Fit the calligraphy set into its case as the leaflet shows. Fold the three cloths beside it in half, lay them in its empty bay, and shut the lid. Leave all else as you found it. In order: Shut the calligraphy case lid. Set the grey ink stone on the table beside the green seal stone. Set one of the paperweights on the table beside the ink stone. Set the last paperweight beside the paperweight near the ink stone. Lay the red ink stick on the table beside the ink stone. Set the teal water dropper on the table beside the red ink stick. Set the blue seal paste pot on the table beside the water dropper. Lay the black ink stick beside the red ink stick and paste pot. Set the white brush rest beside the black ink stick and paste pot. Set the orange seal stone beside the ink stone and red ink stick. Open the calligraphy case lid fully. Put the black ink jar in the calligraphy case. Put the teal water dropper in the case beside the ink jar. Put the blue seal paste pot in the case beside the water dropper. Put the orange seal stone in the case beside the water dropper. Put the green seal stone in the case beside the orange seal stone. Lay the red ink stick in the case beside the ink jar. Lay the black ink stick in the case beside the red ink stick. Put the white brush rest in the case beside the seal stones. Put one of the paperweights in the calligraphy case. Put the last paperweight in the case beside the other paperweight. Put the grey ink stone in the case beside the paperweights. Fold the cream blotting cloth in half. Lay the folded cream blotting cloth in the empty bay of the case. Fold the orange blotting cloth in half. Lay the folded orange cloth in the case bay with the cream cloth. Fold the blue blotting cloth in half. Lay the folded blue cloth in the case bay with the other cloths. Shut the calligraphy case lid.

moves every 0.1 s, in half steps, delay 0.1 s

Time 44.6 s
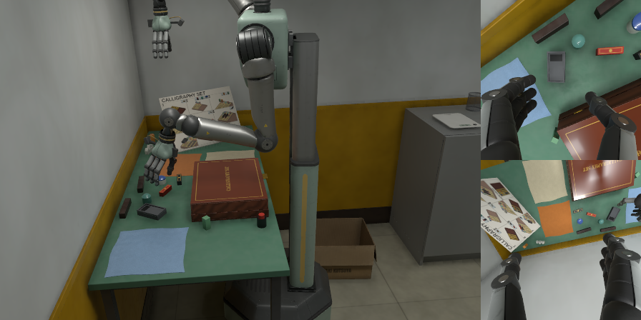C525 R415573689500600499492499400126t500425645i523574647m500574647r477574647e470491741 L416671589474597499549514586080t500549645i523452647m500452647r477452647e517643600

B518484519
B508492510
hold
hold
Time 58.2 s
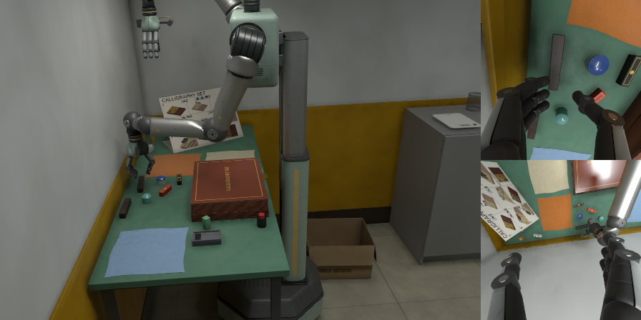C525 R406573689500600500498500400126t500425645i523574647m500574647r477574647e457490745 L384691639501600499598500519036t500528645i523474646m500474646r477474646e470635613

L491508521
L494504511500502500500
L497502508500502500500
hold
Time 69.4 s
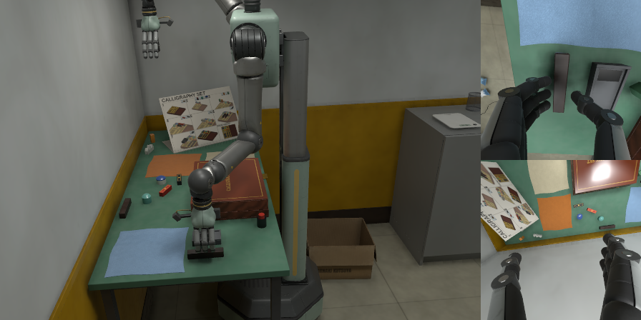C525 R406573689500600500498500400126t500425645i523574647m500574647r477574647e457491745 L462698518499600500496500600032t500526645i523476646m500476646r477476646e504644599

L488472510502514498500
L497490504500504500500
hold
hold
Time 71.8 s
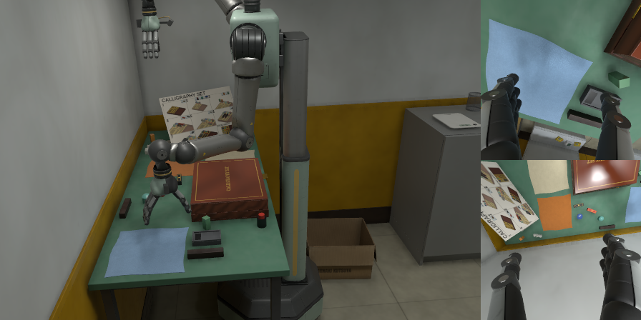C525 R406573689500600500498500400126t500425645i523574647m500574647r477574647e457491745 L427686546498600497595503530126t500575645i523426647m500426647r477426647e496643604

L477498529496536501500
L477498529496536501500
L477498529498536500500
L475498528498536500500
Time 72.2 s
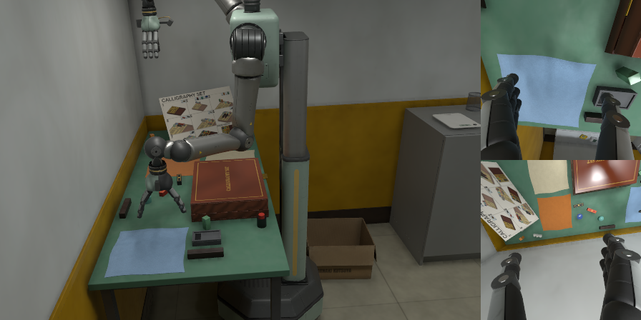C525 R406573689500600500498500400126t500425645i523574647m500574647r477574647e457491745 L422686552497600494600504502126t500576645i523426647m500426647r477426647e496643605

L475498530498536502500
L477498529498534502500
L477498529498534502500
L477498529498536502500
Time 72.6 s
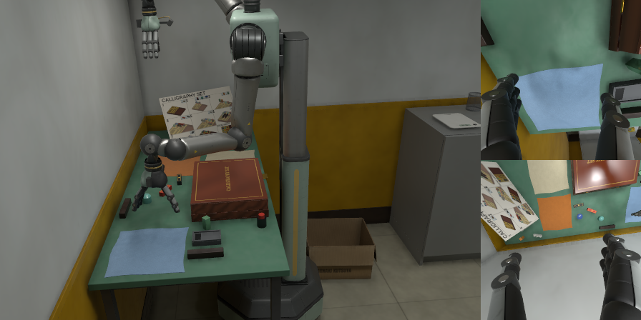C525 R406573689500600500498500400126t500425645i523574647m500574647r477574647e457491745 L416686558495600494597503475126t500576645i523426647m500426647r477426647e494643605

L477498529498536502500
L477498529498536502500
L477498529498536502500
L477498529498534502500
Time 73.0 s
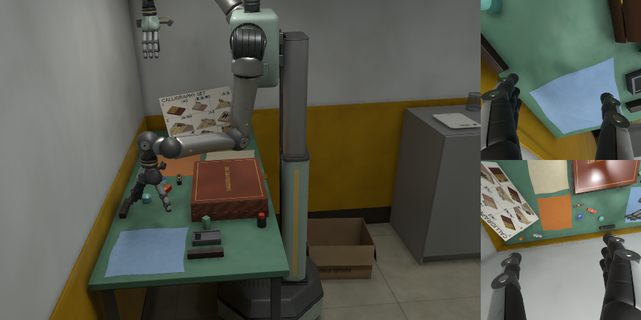C525 R406573689500600500498500400126t500425645i523574647m500574647r477574647e457491745 L410686564492599493586503449126t500576645i523426647m500426647r477426647e492643605

L475498528498534502500
L475498528498536502500
L477498529498536500500
L477498529496536499500
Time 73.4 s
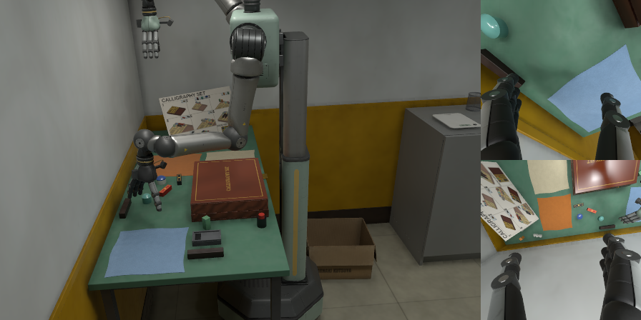C525 R406573689500600500498500400126t500425645i523574647m500574647r477574647e457491745 L404686570490599494570503428126t500576645i523426647m500426647r477426647e489642605

L477498527496536501500
L475500528498536502500
L468504535500536502500
L459510542500536502500
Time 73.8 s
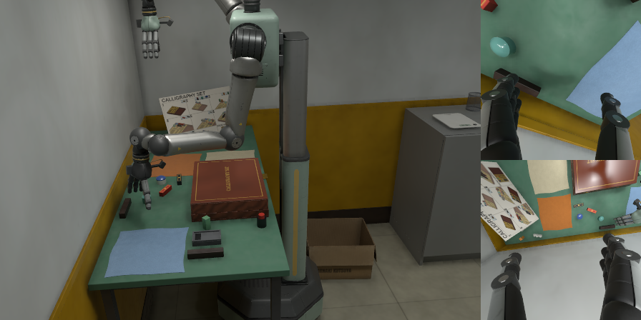C525 R406573689500600500498500400126t500425645i523574647m500574647r477574647e457491745 L398686576488599494547500412126t500576645i523426647m500426647r477426647e486641604

L448518548500536500500
L439522553500534500500
L443520550500530500500
L453518543500526502500
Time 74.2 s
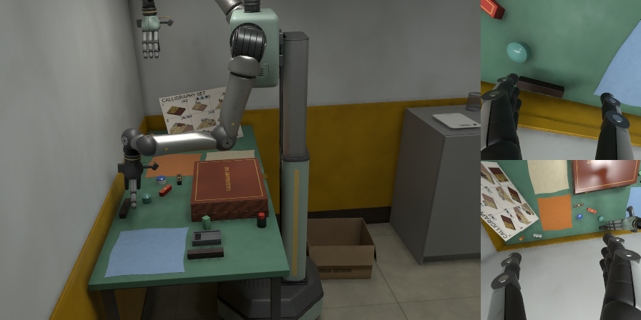C525 R406573689500600500498500400126t500425645i523574647m500574647r477574647e457491745 L387690587487599497522500402126t500576645i523426647m500426647r477426647e478639598

L467512531502520502500
L480506521502514500500
L490502513502508500500
L493500507500504502500
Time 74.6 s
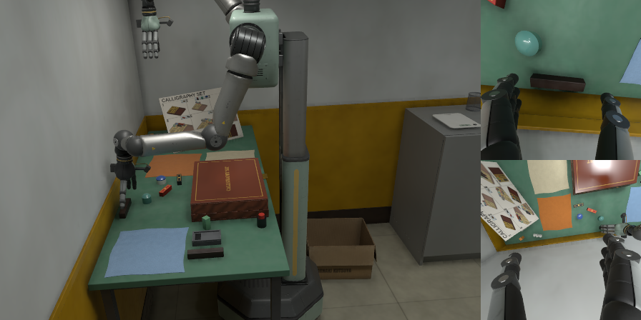C525 R406573689500600500498500400126t500425645i523574647m500574647r477574647e457490745 L378693594487599499506500400126t500576645i523426647m500426647r477426647e471636594

L497500504500502502500
hold
hold
L500506502
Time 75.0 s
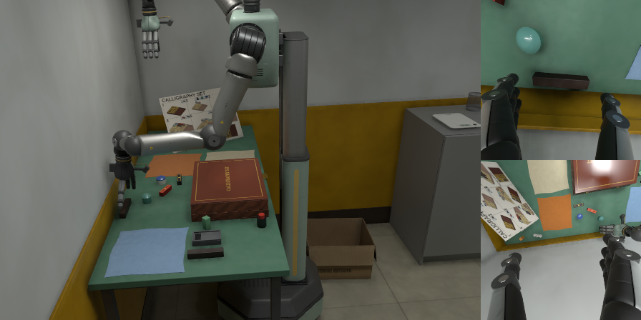C525 R406573689500600500498500400126t500425645i523574647m500574647r477574647e457490745 L377693595486599499504500400126t500576645i523426647m500426647r477426647e470636593

L498518502500502500500
L496528501
L496536501500502500500
L496536499
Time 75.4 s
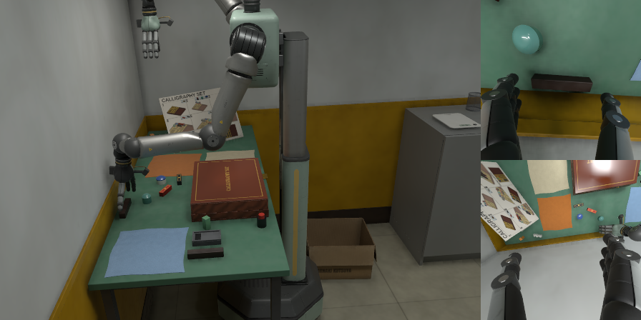C525 R406573689500600500498500400126t500425645i523574647m500574647r477574647e457490745 L376697595486599500503500400126t500576645i523426647m500426647r477426647e469635590

L498530498
L500522500
L500514500
L502508502
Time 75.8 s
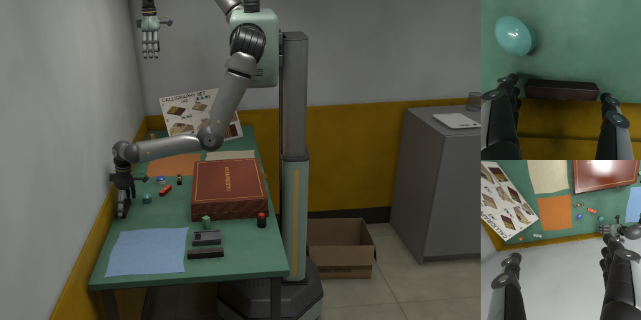C525 R406573689500600500498500400126t500425645i523574647m500574647r477574647e457490745 L375705595486599500503500400126t500576645i523426647m500426647r477426647e468634586

L502504500
L502502500
hold
hold
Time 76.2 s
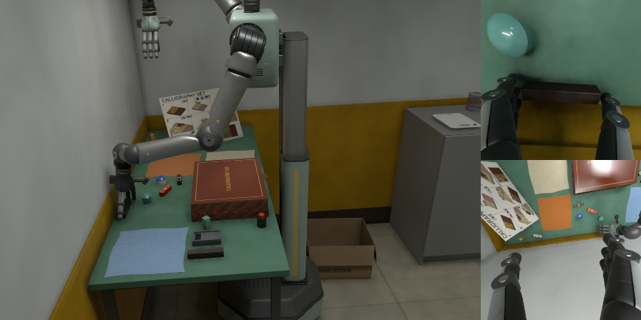C525 R406573689500600500498500400126t500425645i523574647m500574647r477574647e457490745 L375706595486599500502500400126t500576645i523426647m500426647r477426647e468633586

Lt500498500i500502500m500502500r500502500
Lt500495500i500505500m500506500r500506500
Lt500492500i500508500m500509500r500508500
Lt500490500i500509500m500510500r500510500
Lt500497501i500501500m500501500r500499500
Lt500492503i500502501m500503502r500501501
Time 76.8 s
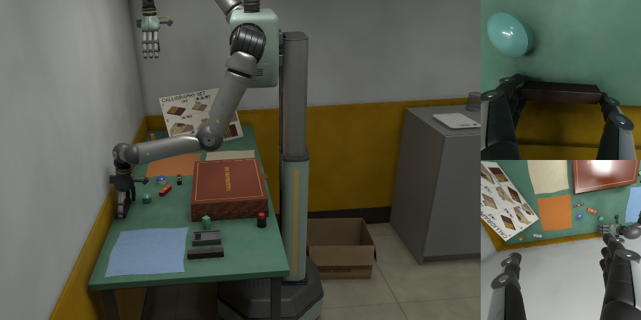C525 R406573689500600500498500400126t500425645i523574647m500574647r477574647e457490745 L375706595486599500502500400117t500569645i523435647m500434647r477435647e468633586

Lt500482504i500506502m500510503r500506502
Lt500476504i500511503m500514504r500511503
Lt500479503m500516503r500509502
Lt500479502i500508501m500521504r500508501
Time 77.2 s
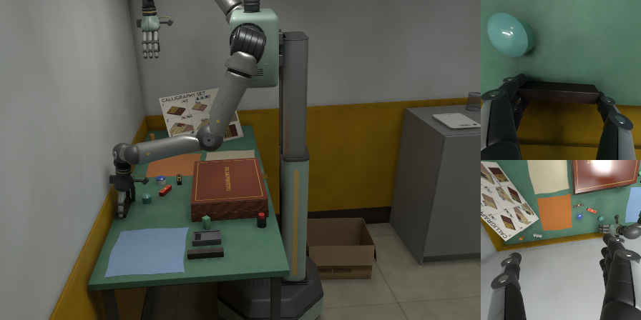C525 R406573689500600500498500400126t500425645i523574647m500574647r477574647e457490745 L375706595486599500502500400115t500563647i523440649m500431646r477440649e468633586

Lt500481501m500523504
Lt500481501i500505500m500526504r500504500
Lt500480500i500504499m500529503r500503499
L502496500t500482500i500503499m500527503
L504488501t500484500i500500499m500520503r500500499
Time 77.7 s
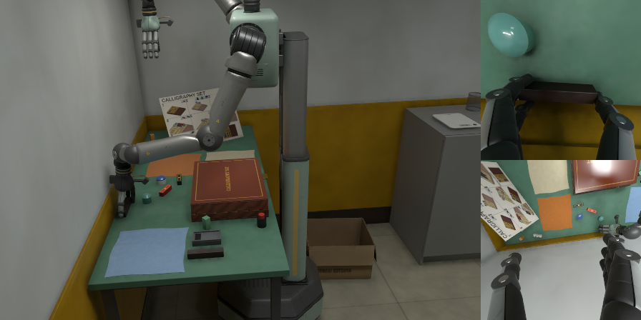C525 R406573689500600500498500400126t500425645i523574647m500574647r477574647e457491745 L375706595486599500502500400114t500561647i523449649m500429645r477449650e468633586

L504480501t500491501i500496499m500519504r500496499
L506474501t500495501i500494499m500517504r500493499
L506470501t500499500i500493499m500515504r500492499
L506476501t500499500i500493499m500513503r500493499
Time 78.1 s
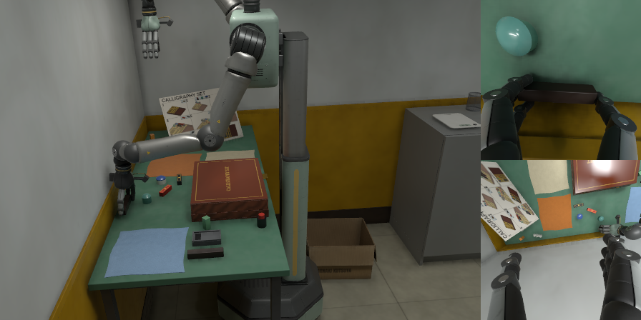C525 R406573689500600500498500400126t500425645i523574647m500574647r477574647e457490745 L375702595486599500502500400116t500562646i523445648m500429645r477445648e469634588

L504484501t500501500m500511503r500495499
L502488500i500496499m500509502r500496499
L502490500t500498501i500498500m500511503r500498500
Lt500493501i500501500m500511502r500501500
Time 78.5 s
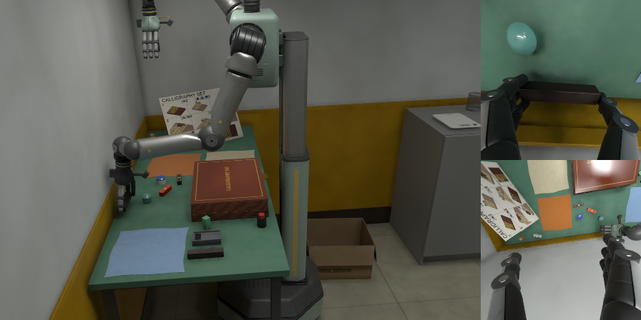C525 R406573689500600500498500400126t500425645i523574647m500574647r477574647e457490745 L376699595486599500502500400117t500567645i523440647m500432646r477439647e469635589

L502496500t500489502i500503501m500512503r500503501
Lt500486503i500505501m500513503r500505501
Lm500514503
L502496500t500486502i500504500m500516502r500504500
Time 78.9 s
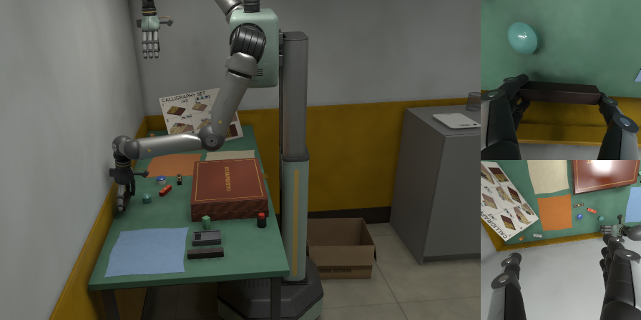C525 R406573689500600500498500400126t500425645i523574647m500574647r477574647e457490745 L376699595486599500502500400115t500565645i523442648m500432646r477441648e469635589

L502488500m500518503
L502478500
L504468499500498500500t500490501m500515503
L507462497500496500500t500492501i500498500m500514503r500498500
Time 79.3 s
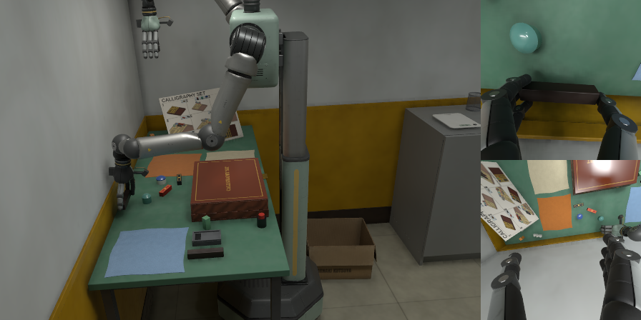C525 R406573689500600500498500400126t500425645i523574647m500574647r477574647e457490745 L376697595486599500502500400115t500564646i523445648m500431645r477445648e469635590

L517462484500492500500t500494501i500497500m500513503r500497500
L529466470500484500500t500496501i500496500r500496500
L546476451500474500500m500511502r500497499
L559486437500468500500t500496501i500498499
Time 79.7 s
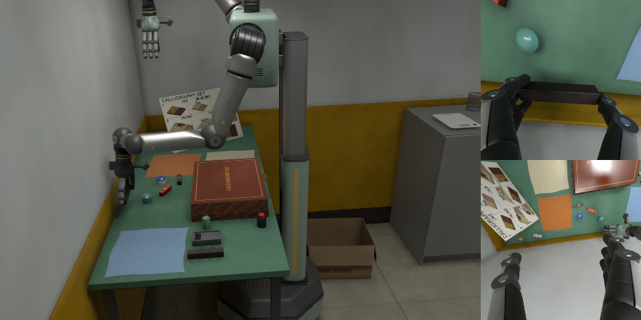C525 R406573689500600500498500400126t500425645i523574647m500574647r477574647e457490745 L379689591486599499510500400116t500565645i523443648m500432646r477442648e471636596

L564490431498466500500t500495501m500514503
L564492431498464498500t500494501
L560496433500464498500m500512502
L558496432500464500500m500511502
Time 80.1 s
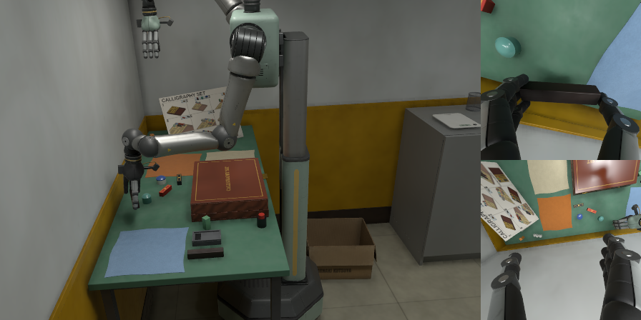C525 R406573689500600500498500400126t500425645i523574647m500574647r477574647e457490745 L392687577487599495535500406116t500566645i523441647m500433646r477441647e481640601

L557498434498464500500
L557498434498464500500
L557498434500464500500
L557498434500464500500
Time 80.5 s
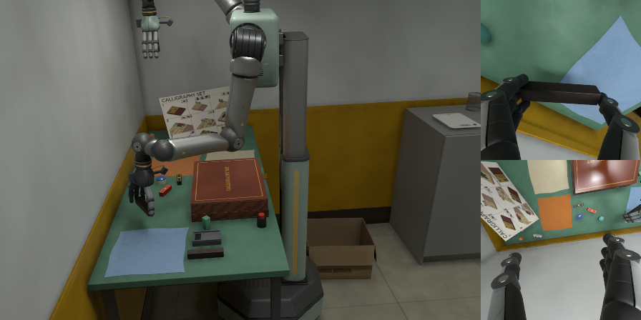C525 R406573689500600500498500400126t500425645i523574647m500574647r477574647e457491745 L405687562489599492559500419116t500566645i523441647m500433646r477440647e488642602

L557498434498462500500
L557498438498464500500
L557496436500466500500e508500491
L557496434500464498500e504500490
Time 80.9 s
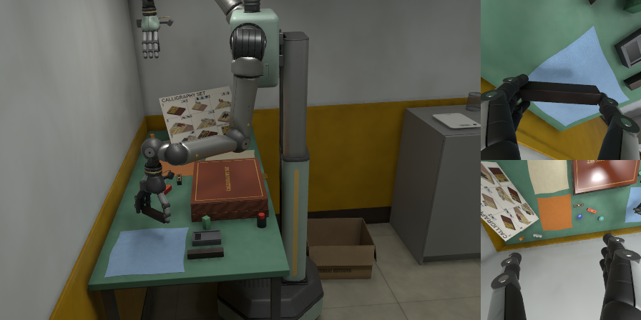C525 R406573689500600500498500400126t500425645i523574647m500574647r477574647e457490745 L419687546491599489581500441116t500566645i523441647m500433646r477440647e493643601

L555498436498464500500e508502485
L557498434498464500500e511502482
L557496434500464500500
L557498434500466500500
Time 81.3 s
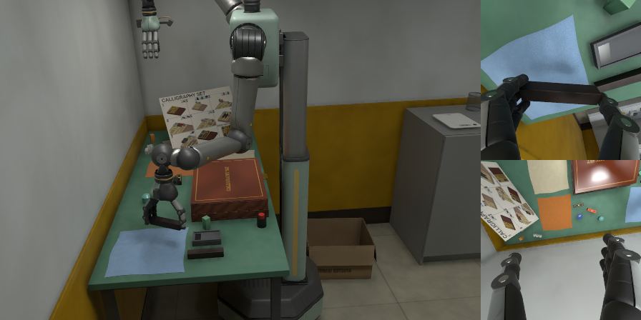C525 R406573689500600500498500400126t500425645i523574647m500574647r477574647e457491745 L430687533495599487593500462116t500566645i523441647m500433646r477440647e494643599

L561502435498468500500
L567506436498470500500
L575512437498474500500
L579516440500478500500
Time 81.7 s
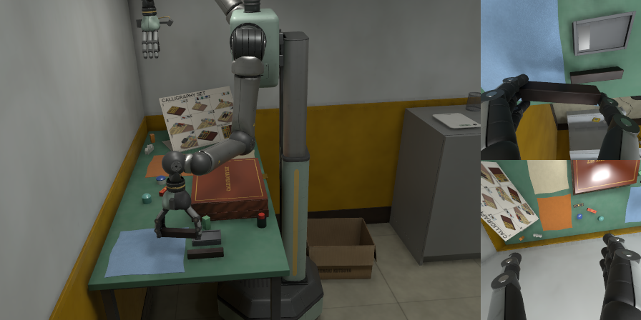C525 R406573689500600500498500400126t500425645i523574647m500574647r477574647e457491745 L445689517498599486599500489116t500566645i523441647m500433646r477440647e498643594

L578520442500482500500
L574526445498482498500
L553540462498488498500
L532550477500494500500
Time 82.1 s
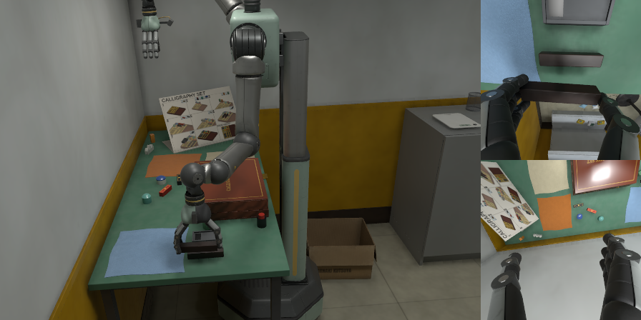C525 R406573689500600500498500400126t500425645i523574647m500574647r477574647e457491745 L460693506500599487600500502116t500566645i523441647m500433646r477440647e502643589

L515546492
L506536499498498500500
L501526504
L501516504
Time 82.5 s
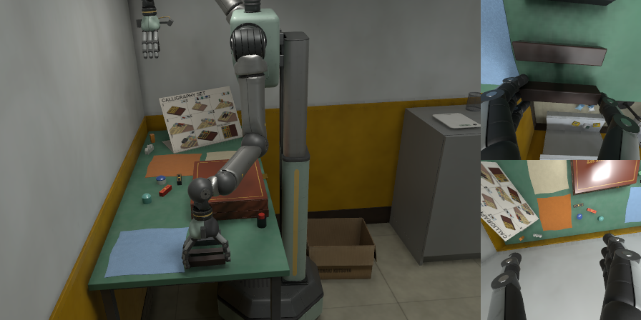C525 R406573688500600500498500400126t500425645i523574647m500574647r477574647e457491745 L464704502501599487600499505116t500566645i523441647m500433646r477440647e509642585

L502506502
hold
hold
Lt500495501m500508502
L502498502t500498500m500503501
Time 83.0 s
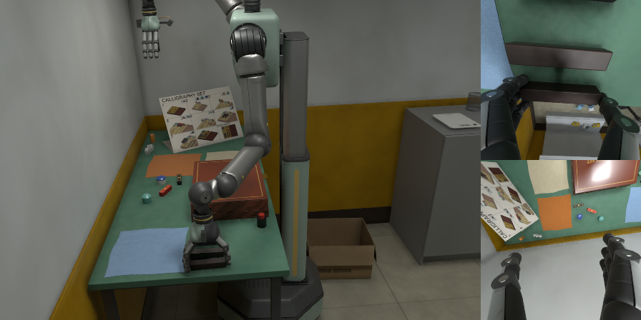C525 R406573689500600500498500400126t500425645i523574647m500574647r477574647e457491745 L464706503501599486600499505116t500566645i523441647m500433646r477440647e510642584

Lt500501500m500499500
Li500499500r500499500
Lt500501500i500498500m500499500r500498500
Lt500501500
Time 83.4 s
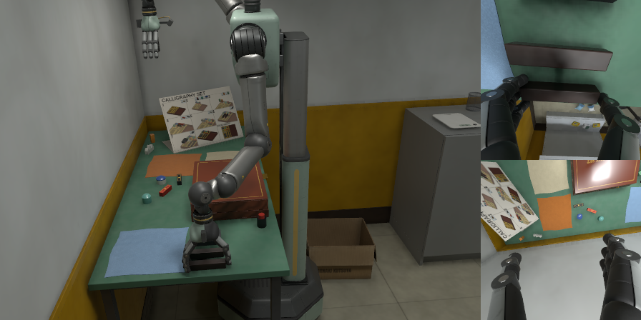C525 R406573689500600500498500400126t500425645i523574647m500574647r477574647e457491745 L464706503501599486600500505119t500568644i523440647m500431646r477440647e511642584

Lt500503500i500496500m500497500r500496500
Lt500505500i500491500m500495500r500492500
Lt500504501i500489500m500496501r500490500
Lt500504501r500492500
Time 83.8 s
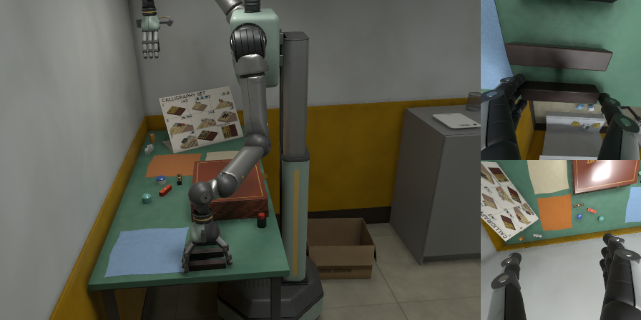C525 R406573689500600500498500400126t500425645i523574647m500574647r477574647e457491745 L464706503501599486600500505126t500572644i523433647m500427645r477433647e511642584

Li500496500
Lm500501501r500499500
hold
Lm500501500
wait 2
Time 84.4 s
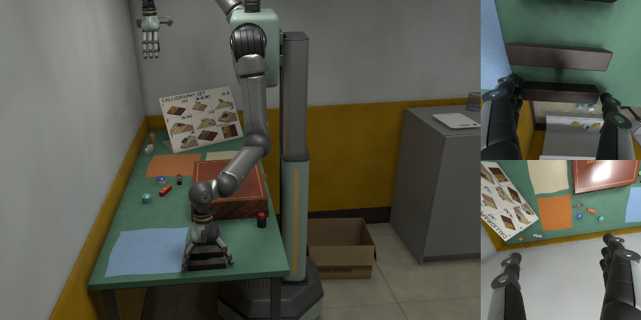C525 R406573689500600500498500400126t500425645i523574647m500574647r477574647e457491745 L464706503501599486600500505126t500575645i523427647m500427647r477427647e510642584

L502484500
L502468500
L499454504
L496448510
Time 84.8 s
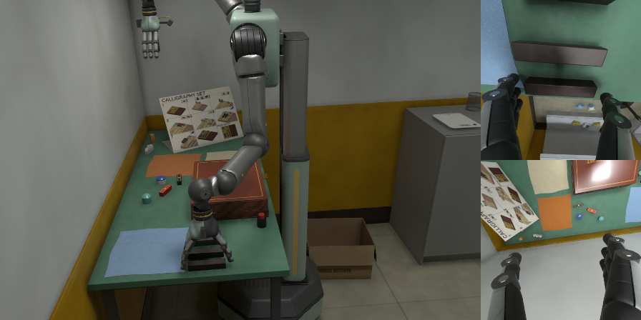C525 R406573688500600500498500400126t500425645i523574647m500574647r477574647e457491745 L464700503501599486600500505126t500575645i523427647m500427646r477427647e507642586

L480448525502502500500
L468452537504504501500
L479472529
L494488511
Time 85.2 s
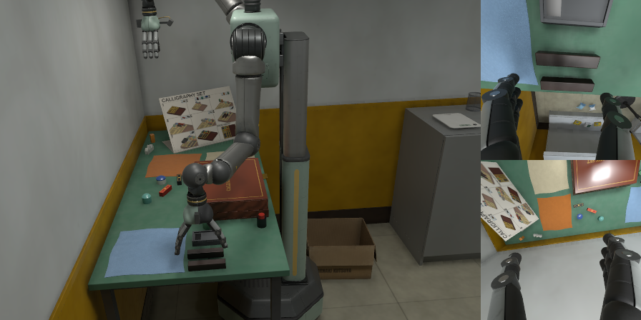C525 R406573689500600500498500400126t500425645i523574647m500574647r477574647e457491745 L459692508500599488600500503126t500575645i523427647m500427646r477427647e501643591

L502498502
hold
L497498506502500500500t500498500m500502500r500500499
L472494534504504501500t500495500i500504499m500506500r500504499
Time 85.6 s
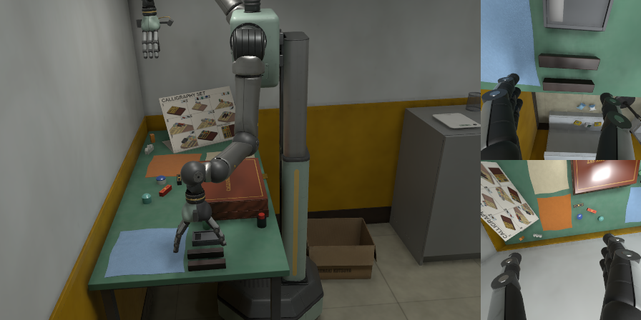C525 R406573688500600500498500400126t500425645i523574647m500574647r477574647e457491745 L459691508501599488600500503126t500575645i523427647m500427646r477427647e500643592

L447490564506506499500t500492500i500508500m500509500r500507500
L432486580506506499500t500490500i500510500m500510500r500509500
L432484580508506501500t500490500i500510500m500510500r500510500
L435484579508508501500t500492500i500510500m500510500r500511500
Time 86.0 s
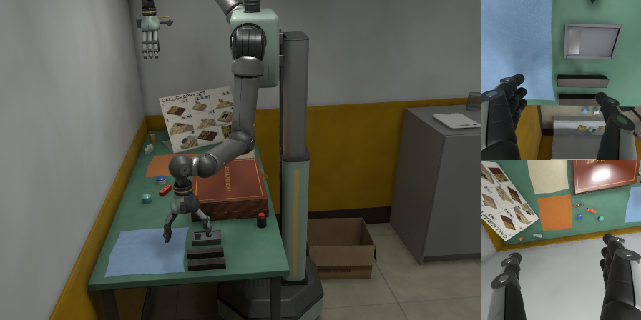C525 R406573689500600500498500400126t500425645i523574647m500574647r477574647e457491745 L446689522500600492600499499110t500565645i523437647m500438647r477436647e496643597

L437486579508508501500t500494500i500510500m500511500r500511500
L434486581508506501500t500494500i500510500m500511500r500511500e469494527
L436486581508506499500t500494500i500511500m500511500r500511500
L446490584506510499500t500493499i500510500m500511500r500511500
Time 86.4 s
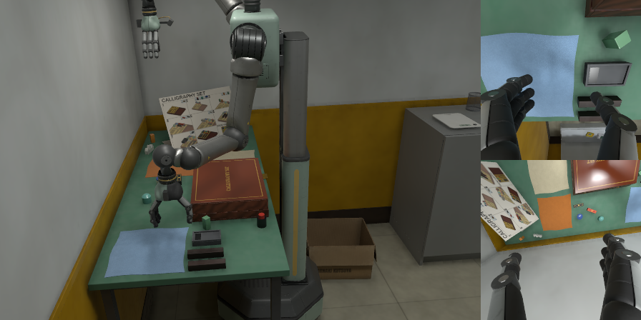C525 R406573689500600500498500400126t500425645i523574647m500574647r477574647e457490745 L430686541500600499600500493087t500557646i523451647m500452647r477451647e489642605

L457494592504512501500t500492499i500511500m500512500r500511500
L466496598502514500500t500491500i500511500m500512500r500511500
L472496599500514500500t500490500i500511500m500512500r500512500
L474498599502514502500t500490500i500511500m500512500r500512500
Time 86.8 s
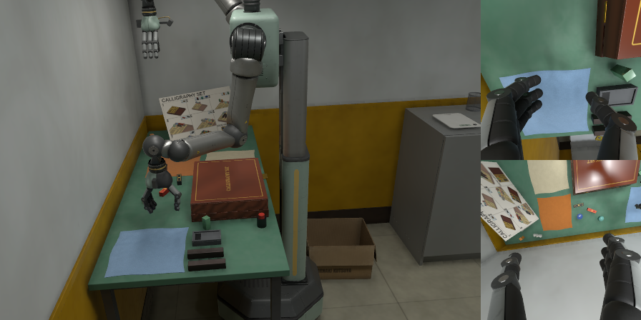C525 R406573689500600500498500400126t500425645i523574647m500574647r477574647e457490745 L421685562500600500599500483064t500548645i523463647m500466647r477465647e491642612

L472498599502514502500t500490500i500512500m500505500r500511500
L472498597500514500500t500490500i500506500m500505500r500506500e517502507
L471498601500514500500t500490500i500506500m500504500r500504500e519504495
L471500601502514500500t500489500e509502495
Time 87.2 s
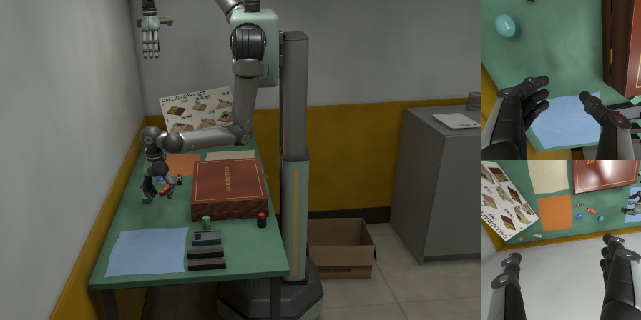C525 R406573689500600500498500400126t500425645i523574647m500574647r477574647e457490745 L415685581500600499597500474048t500538645i523473647m500473647r477474647e494642614

L473500601502514500500i500502500m500501500
L480502598502512500500t500494498i500504499m500504499r500504499
L486508599502512500500t500498500i500501500m500501500r500501500
L498516597502508500500t500496500
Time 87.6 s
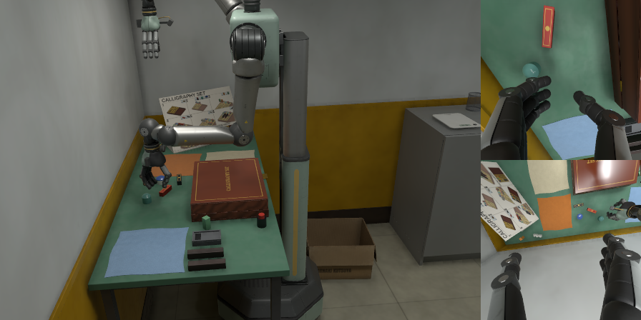C525 R406573689500600500498500400126t500425645i523574647m500574647r477574647e457490745 L409686603500600500593500465035t500529645i523477647m500477646r477477647e496642614

L509522597502506500500t500495499i500502499m500501499r500502499
L512518579t500490497i500505498m500504498r500505498
L510516562500504502500t500499500i500499500m500499500r500499500
L507510542t500501501
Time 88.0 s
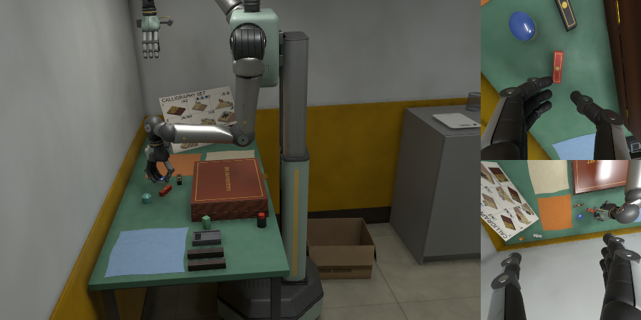C525 R406573689500600500498500400126t500425645i523574647m500574647r477574647e457490745 L410691624500600499592500460026t500523643i523479646m500479645r477479646e498642612

L506506523i500497501
L504504515
L502502511
L501498504502500500500
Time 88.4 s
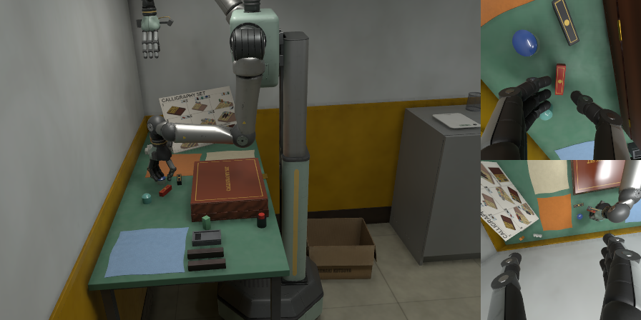C525 R406573689500600500498500400126t500425645i523574647m500574647r477574647e457490745 L411692628500600500591500460031t500525645i523476647m500476646r477476647e498643612

L502498500
hold
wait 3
L500498498
hold
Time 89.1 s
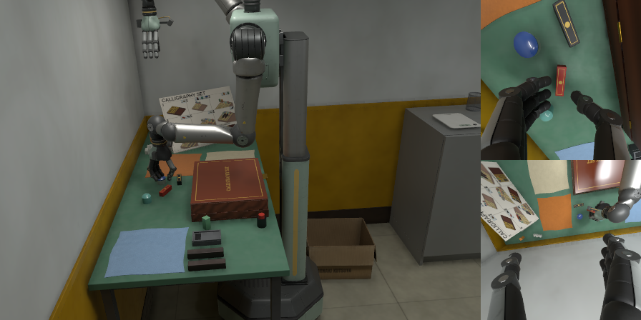C525 R406573689500600500498500400126t500425645i523574647m500574647r477574647e457490745 L411692628500600500591501460031t500525645i523476647m500476646r477476647e498643612

L502500498
hold
hold
L502508500
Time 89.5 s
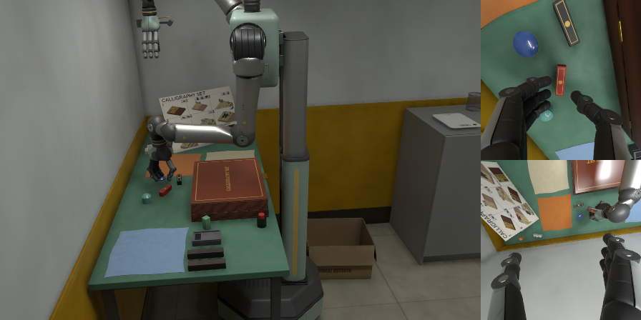C525 R406573689500600500498500400126t500425645i523574647m500574647r477574647e457490745 L411692628500600500591501460031t500525645i523476647m500476646r477476647e498643612

L502518500
L502530498
L502538498
L500540500500500500500
